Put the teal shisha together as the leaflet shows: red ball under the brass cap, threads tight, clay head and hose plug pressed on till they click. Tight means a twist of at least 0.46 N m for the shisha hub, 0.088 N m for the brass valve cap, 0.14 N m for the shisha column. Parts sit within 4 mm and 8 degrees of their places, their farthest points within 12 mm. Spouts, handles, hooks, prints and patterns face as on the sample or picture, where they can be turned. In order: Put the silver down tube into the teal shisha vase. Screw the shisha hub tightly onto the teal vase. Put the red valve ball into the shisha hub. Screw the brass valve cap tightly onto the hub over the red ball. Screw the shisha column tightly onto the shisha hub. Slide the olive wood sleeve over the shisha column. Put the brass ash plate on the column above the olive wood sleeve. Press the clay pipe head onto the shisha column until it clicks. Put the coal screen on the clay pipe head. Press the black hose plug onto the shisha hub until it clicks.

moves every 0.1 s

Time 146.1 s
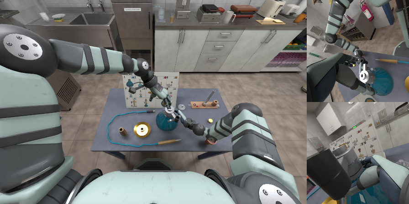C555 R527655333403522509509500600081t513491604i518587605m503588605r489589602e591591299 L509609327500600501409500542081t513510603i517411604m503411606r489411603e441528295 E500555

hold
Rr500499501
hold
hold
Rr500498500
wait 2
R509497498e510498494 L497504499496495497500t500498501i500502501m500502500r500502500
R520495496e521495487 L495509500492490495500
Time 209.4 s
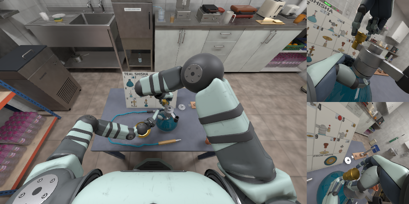C555 R519633346499600501589500546031t513509605i513569606m505536562r492534555e529542299 L525655334597522510510501400050t514489605i518429606m504424605r489415602e424613296 E500555

R501499499501479500500
R502499499501466500500
R501499498500455500500
R501499498499450500500
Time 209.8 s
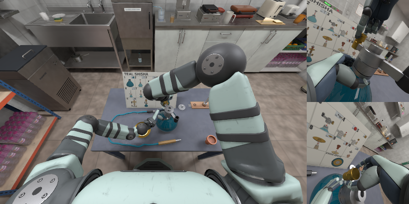C555 R519633346499600501558500582031t513509605i513569606m505536562r492534555e538535298 L525655334597522510510501400050t514489604i518429606m504424605r489415602e425613296 E500555

R501500498500448500500
R501500499500449500500
R500499499500450500500
R500499499500451501500
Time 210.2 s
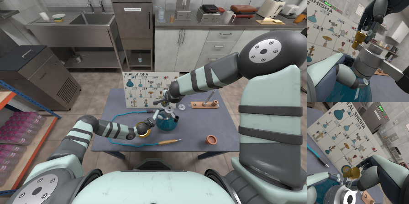C555 R519633346500600500485500599031t513509605i513569606m505536562r492534555e559530297 L525655335597522510510501400050t514490604i518429606m504424605r489415602e424613297 E500555

R501500499500450501500e553513498
R501500500500449500500
R500499500500448500500
R499499500500447500500
